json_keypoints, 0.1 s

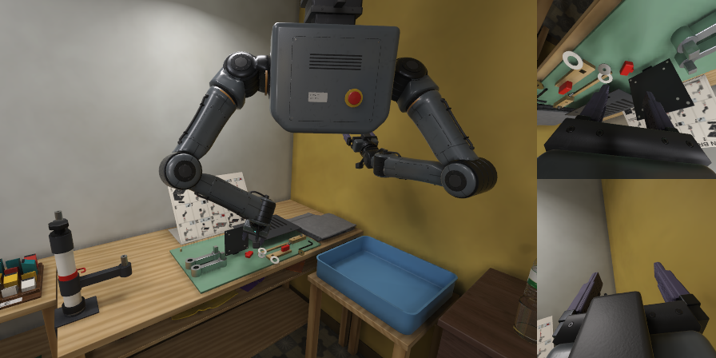R 376 -237 1286, 92 8 39, 6 -100 6, 94. L 172 211 870, 58 15 -80, 12 95 27, 60. Base. Camera -833 189 1394, 96 -3 -26, -3 -100 2
{"right": {"points": [266.0, -246.3, 1239.3, 372.8, -180.3, 1282.6, 379.5, -293.9, 1289.4]}, "left": {"points": [102.1, 192.3, 966.3, 176.8, 248.9, 881.4, 167.0, 172.3, 859.5]}, "base": [0.0, 0.0, 0.000]}

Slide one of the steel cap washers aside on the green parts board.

{"right": {"points": [266.2, -246.2, 1239.7, 373.0, -180.1, 1283.1, 379.7, -293.7, 1289.8]}, "left": {"points": [124.8, 173.9, 977.0, 186.9, 234.1, 884.6, 191.7, 155.1, 871.2]}, "base": [0.1, 0.0, 0.000]}
